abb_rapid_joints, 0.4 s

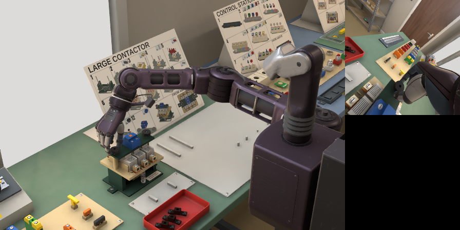R joints 94 6 -86 58 117 -70 -47, 541 117 133, 0 -1 -100, -10 100 -1, 13, tips 12 21 104, 13 56 105, 6 37 62, -8 33 55, -18 32 50. Torso joints 606. Base. Camera -395 896 979, 58 -63 -52, -74 -67 -1
MoveAbsJ [93.8,6.0,-85.6,57.9,116.7,-69.8,-46.9], vmax, fine, tool0;
g_MoveTo 12.5;
Set_thumb [12.3,21.1,104.5];
Set_index [12.6,55.8,105.5];
Set_middle [5.6,36.7,62.1];
Set_ring [-8.3,33.3,55.5];
Set_little [-17.6,32.3,50.0];
Set_torso [606.0];
Set_base [0.0,0.0,0.0];

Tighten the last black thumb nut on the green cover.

MoveAbsJ [106.8,11.8,-104.7,84.5,91.2,-46.8,27.7], vmax, fine, tool0;
g_MoveTo 0.0;
Set_thumb [14.0,37.8,99.3];
Set_index [14.7,38.8,99.5];
Set_middle [5.6,36.8,58.3];
Set_ring [-8.2,33.3,52.2];
Set_little [-16.7,32.7,47.0];
Set_base [0.1,0.1,0.0];
